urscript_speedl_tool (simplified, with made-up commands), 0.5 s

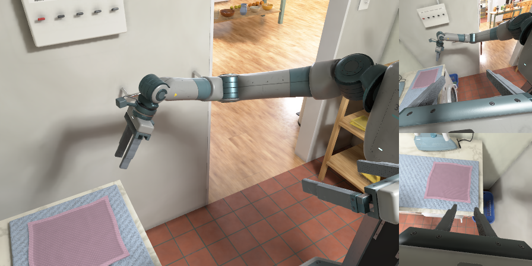R -248 686 790, -44 87 -23, -42 3 91, 53. L 265 431 449, -37 51 78, 91 3 42, 128. Camera 1763, 0 59 81, 100 0 0

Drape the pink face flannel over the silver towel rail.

right: speedl(in_tool([0.054, -0.010, 0.133, 0.02, -0.02, -0.09]), a=5)
right: rq_move(156)
left: speedl(in_tool([0.000, 0.000, 0.000, 0.00, 0.00, 0.00]), a=5)
left: rq_move(0)
